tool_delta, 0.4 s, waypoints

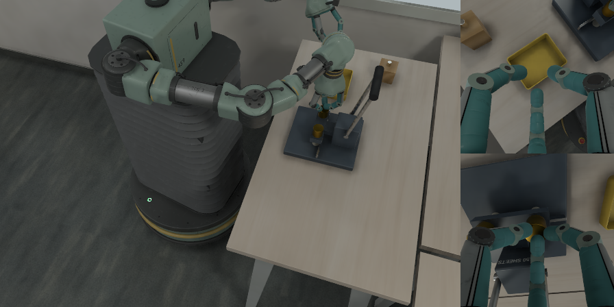R 242 1056 907, -3 100 2, 84 1 54, 9, tips 0 -15 143, 10 13 144, -5 3 140. L 282 996 1145, 35 78 -52, -47 -34 -82, 30, tips 0 23 146, 20 -12 146, -20 -12 146. Base. Camera 1163, -4 82 57, 100 5 0

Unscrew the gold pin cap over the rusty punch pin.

R497500506504498383491t500510495i487485490m504497497 L501500501500500500501t500500500i500500500m500500500 B500500500
